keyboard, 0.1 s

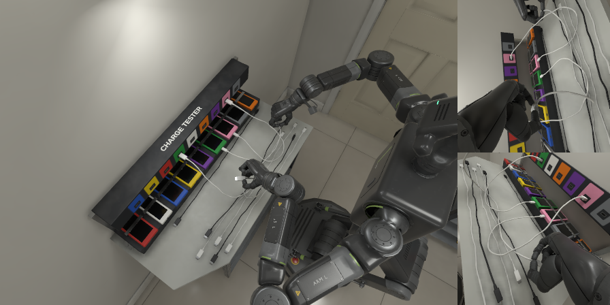R 207 991 665, -1 99 -15, -99 -2 -12, 0, tips 18 39 105, 20 53 108, 7 45 62, -10 42 56, -22 41 51. L 35 887 376, -71 71 -4, 5 0 -100, 4, tips 18 -33 107, 18 -60 108, 7 -45 63, -10 -43 55, -22 -42 50. Base. Camera 1049, -1 88 48, 100 1 0

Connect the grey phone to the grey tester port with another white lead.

R> a6 r1 w5 k1 q3 L> d5 w19 e4 x4 thumb 0 -2 -1 index 0 1 0
